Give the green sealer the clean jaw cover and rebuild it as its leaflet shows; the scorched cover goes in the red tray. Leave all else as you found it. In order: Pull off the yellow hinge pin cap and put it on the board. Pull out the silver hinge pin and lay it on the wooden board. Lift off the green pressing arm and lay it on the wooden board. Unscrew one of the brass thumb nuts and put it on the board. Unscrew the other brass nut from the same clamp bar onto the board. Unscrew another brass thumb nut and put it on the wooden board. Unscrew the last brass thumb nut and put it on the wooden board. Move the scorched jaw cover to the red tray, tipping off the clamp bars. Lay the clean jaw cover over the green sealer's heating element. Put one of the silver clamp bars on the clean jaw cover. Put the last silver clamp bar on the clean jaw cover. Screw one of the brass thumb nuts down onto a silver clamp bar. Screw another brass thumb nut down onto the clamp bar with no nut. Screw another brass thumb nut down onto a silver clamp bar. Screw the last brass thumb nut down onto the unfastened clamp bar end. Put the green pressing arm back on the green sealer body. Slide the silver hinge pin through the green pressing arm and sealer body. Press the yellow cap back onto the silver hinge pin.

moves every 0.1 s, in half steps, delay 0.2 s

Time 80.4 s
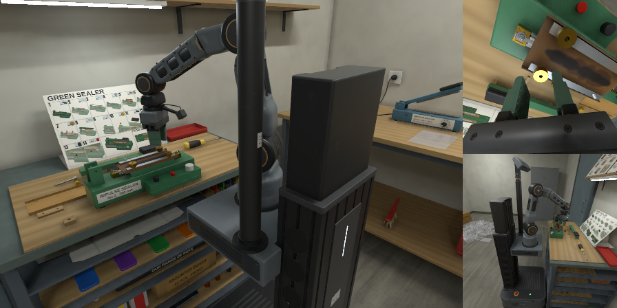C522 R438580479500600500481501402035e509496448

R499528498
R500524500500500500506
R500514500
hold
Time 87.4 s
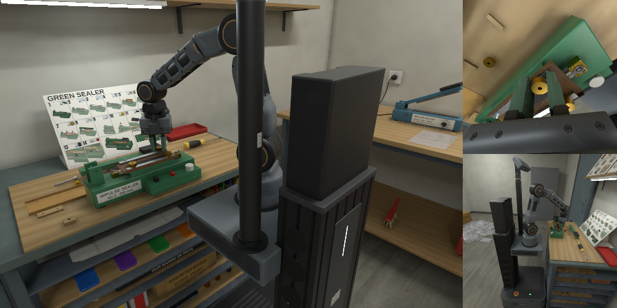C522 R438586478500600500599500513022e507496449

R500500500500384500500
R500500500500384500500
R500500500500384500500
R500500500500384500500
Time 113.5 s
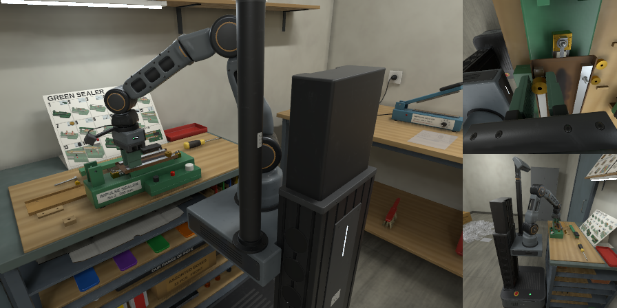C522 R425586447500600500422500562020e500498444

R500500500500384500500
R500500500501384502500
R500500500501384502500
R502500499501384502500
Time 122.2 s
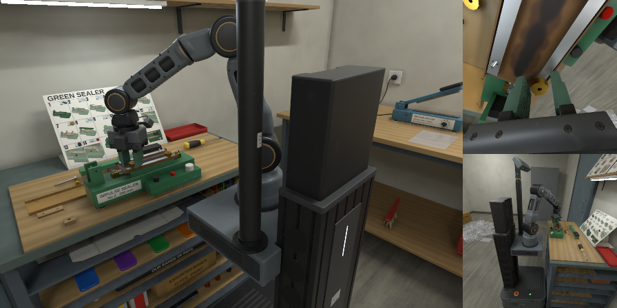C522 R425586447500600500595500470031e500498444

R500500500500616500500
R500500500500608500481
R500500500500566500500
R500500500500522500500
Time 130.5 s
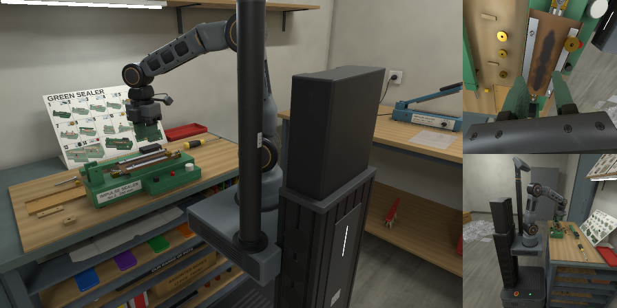C522 R435572466499600500584500446035e513495445

R534528502499594498497
R521536502500582500500
R510534499500560500500
R504522499500536500500
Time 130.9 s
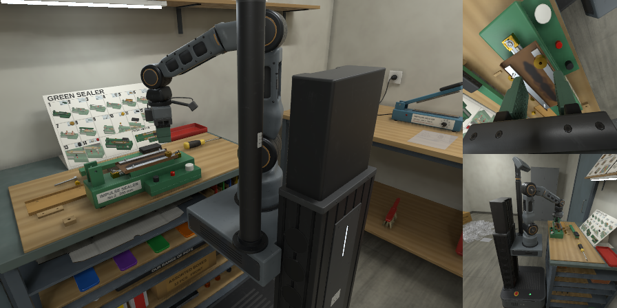C522 R447574466500600500523500403039e522495442

R500512500500516500500
hold
hold
hold
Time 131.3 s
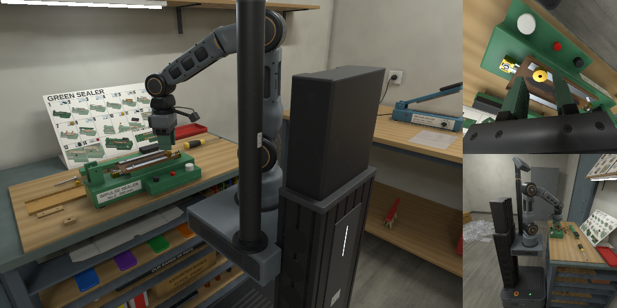C522 R448580466499600500492500400036e522495443

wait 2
R500510500501500498495
R501522498
R501528498
R500526500
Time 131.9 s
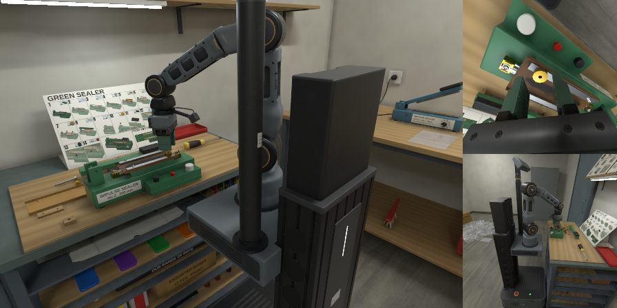C522 R448581466500600500492500400036e521495443

hold
R500504500
hold
R500500500500500500482
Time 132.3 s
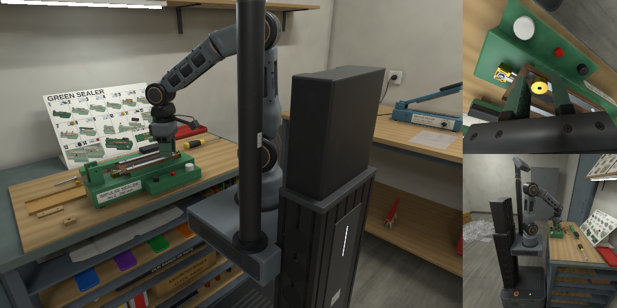C522 R448586466501600501492501400031e519495444

hold
hold
hold
hold
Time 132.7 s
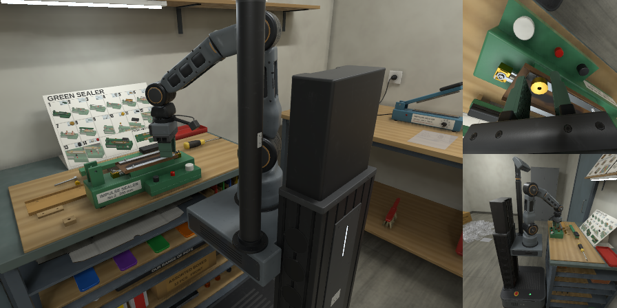C522 R448586466500600501492501400028e519495444

hold
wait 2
R500500500500450500500
R500500500500400500500
R500500500500386500500
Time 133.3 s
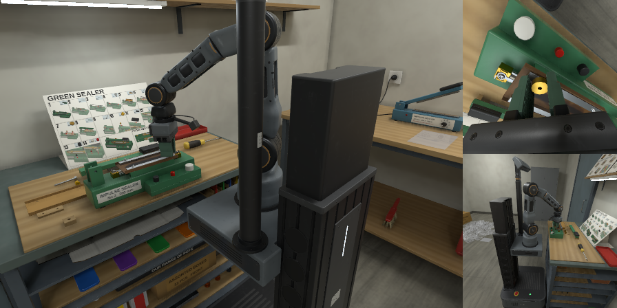C522 R448586466500600501497501400022e519495444

R499500498500384500500
R499500498500384500500
R499500498500384500500
R499500498500384500500
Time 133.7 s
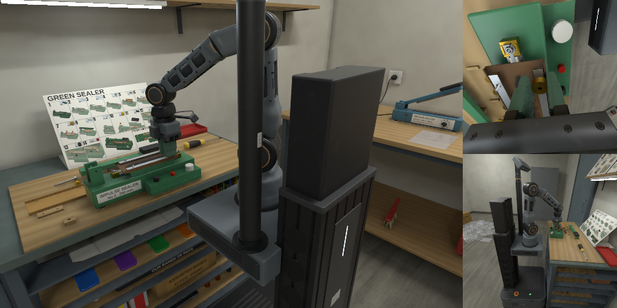C522 R448586466500600501567500426022e519495444

R499500498500382500500
R499500498500382500500
R501500498500384500500
R501500498500384500500
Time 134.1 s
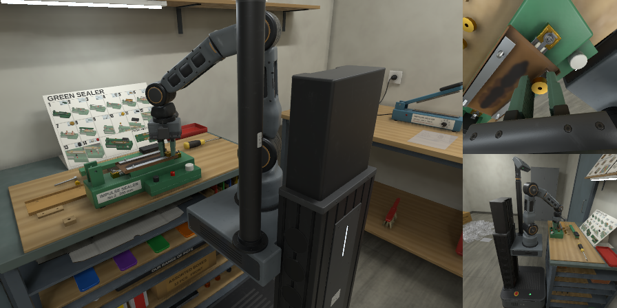C522 R448586466500600501600500507022e519495444

R501500498500384500500
R501500498500384500500
R502500499499384498500
R502500499499384498500
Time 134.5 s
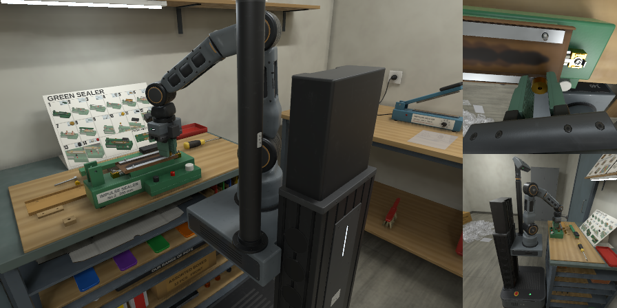C522 R448586466500600501557500582022e519495444

R502500499500382500500
R502500499500382500500
R502500499500384500500
R502500499500384500500
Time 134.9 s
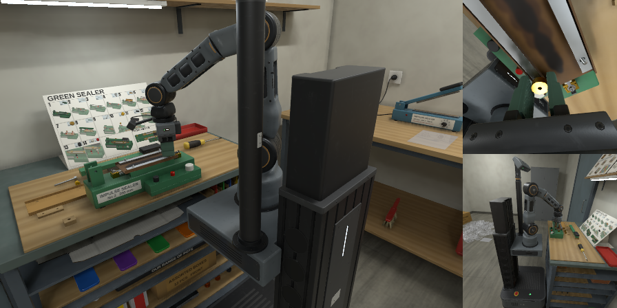C522 R448586466500600500460500592022e519495444

R502500499500384500500
R502500499500384500500
R502500499500382500500
R500502500500382500500
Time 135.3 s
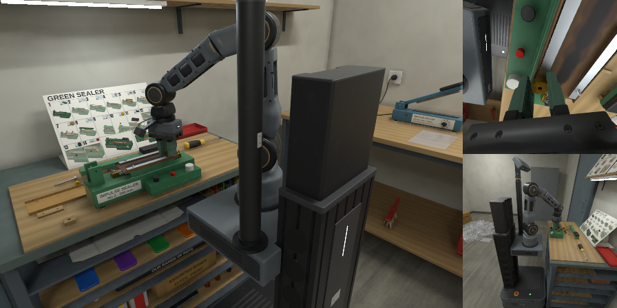C522 R448586466501600500404501527022e519495444

R500502500501384502500
R500502500501384502500
R500502500500392500514
R500502500500434500509
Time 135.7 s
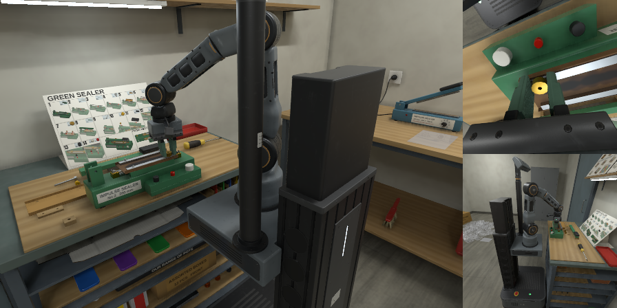C522 R448586466501600500413501450022e519495444

R500502500500478500500
hold
hold
hold
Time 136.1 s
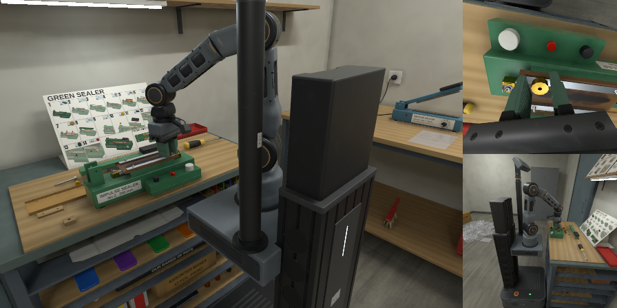C522 R448586466501600500450501414031e519495444

R500498500501508502500
R500498500500550500500
R500500500500594500500
R498500501500612500500
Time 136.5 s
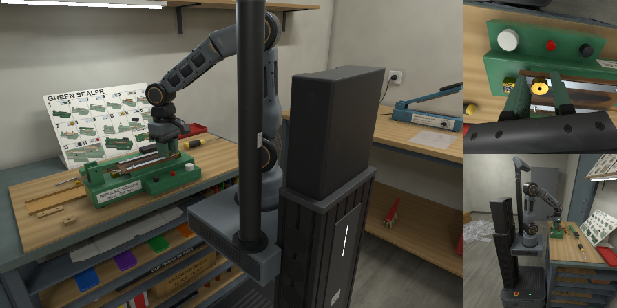C522 R448586466500600501443501418031e519495444

R500500500500616500500
R500500500500618500500
R500500500500616500500
R500500500500616500500
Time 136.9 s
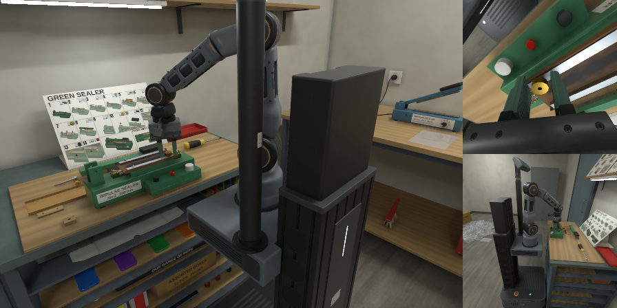C522 R448586466500600500401500489031e519495444

R500500500500616500500
R500500500500616500500
R500500500498616501500
R500500500498616501500
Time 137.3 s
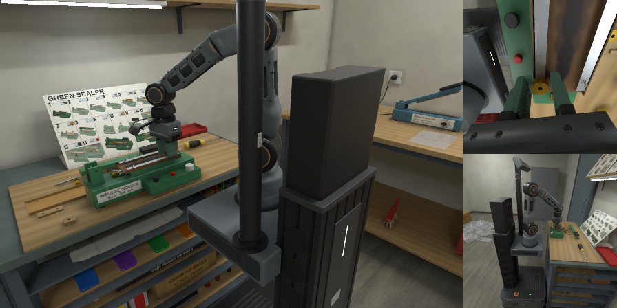C522 R448586466500600501430500571031e519495444

R500500500500616500500
R500500500499616498500
R500500500500618500500
R501500502500618500500
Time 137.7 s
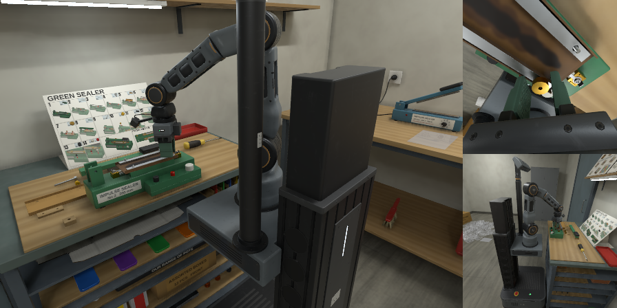C522 R448586466500600500511500599031e519495444

R500500500500616500500
R500500500500616500500
R500500500500608500482
R500500500498566501500
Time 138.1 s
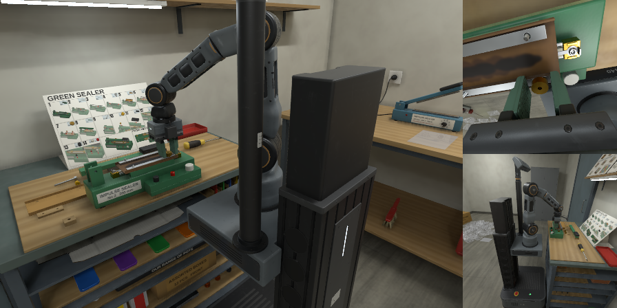C522 R448586466500600501585500552031e519495444

R500500500498522501500
hold
hold
hold
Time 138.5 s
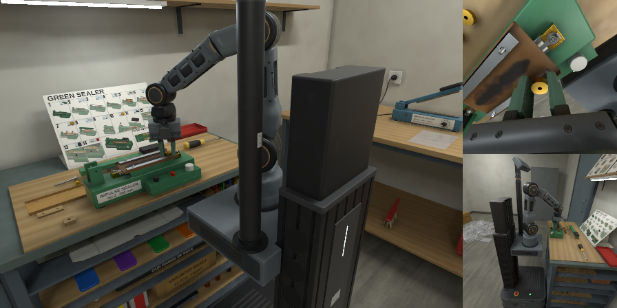C522 R448586466500600500599500514023e519495444

R500498500500492500500
R500498500502450499500
R500498500502406499500
R500500500500388500500
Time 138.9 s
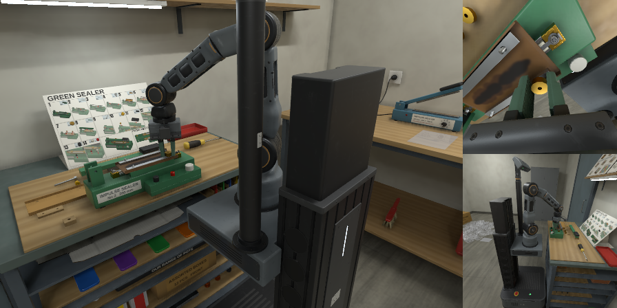C522 R448586466500600500599500517022e519495444

R500500500500384500500
R500500500500384500500
R500500500500384500500
R500500500500382500500
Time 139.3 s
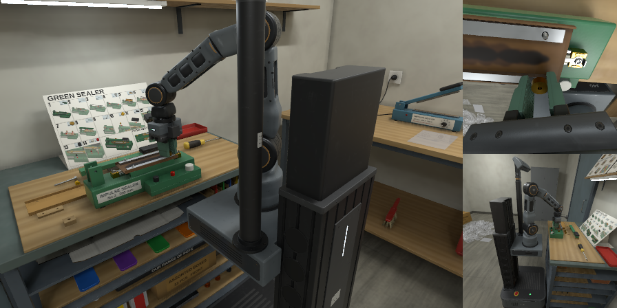C522 R448586466500600500557500582022e519495444

R500500500500382500500
R500500500500384500500
R500500500500384500500
R499500498500384500500
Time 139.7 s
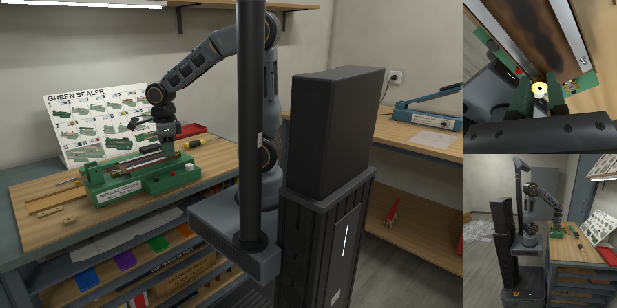C522 R448586466500600500460500592022e518495444

R499500498500384500500
R499500498500384500500
R499500498500384500500
R499500498500384500500
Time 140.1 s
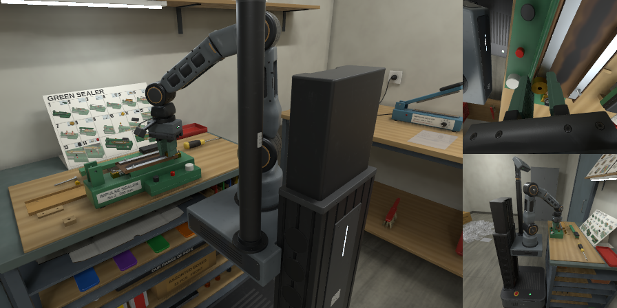C522 R448586466501600500404501526022e518495444

R501500498500382500500
R501500498500382500500
R502500499500392500514
R502500499500434500509
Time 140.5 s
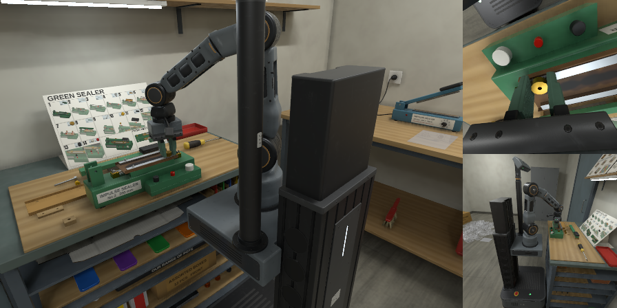C522 R448586466501600501419501441022e518495444

R502500499500478500500
hold
hold
hold
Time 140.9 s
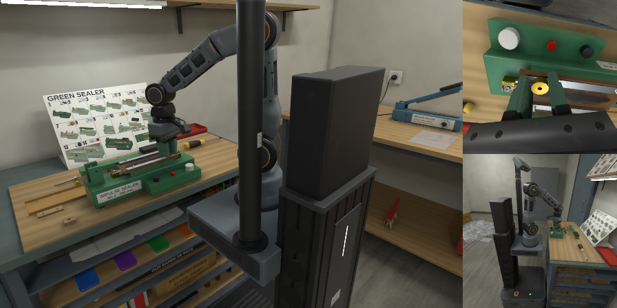C522 R448586466501600501450501413025e519495444

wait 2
R500500500500550500500
R500500500500600500500
R500500500500614500500
R500500500500616500500
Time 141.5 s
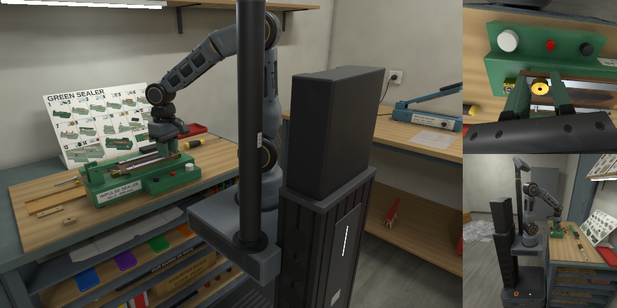C522 R448586466501600501437501423031e519495444

R500500500500618500500
R500500500500616500500
R500500500500616500500
R500500500500616500500
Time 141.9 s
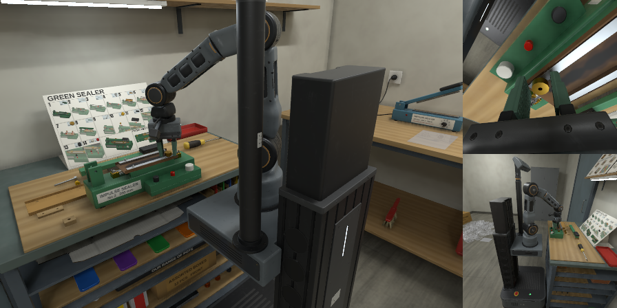C522 R448586466501600501400501501031e519495444

R500500500500616500500
R500500500500616500500
R500500500500616500500
R500500500498616501500
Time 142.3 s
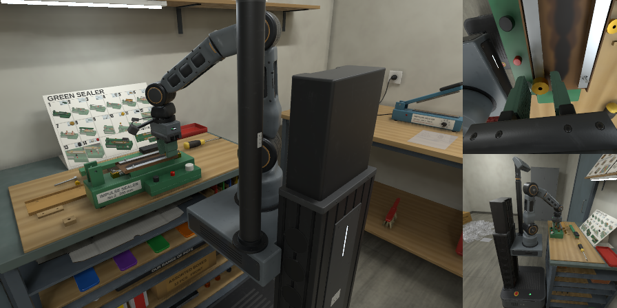C522 R448586466501600500438500578031e519495444

R500500500498618501500
R500500500500618500500
R500500500500616500500
R500498500500616500500
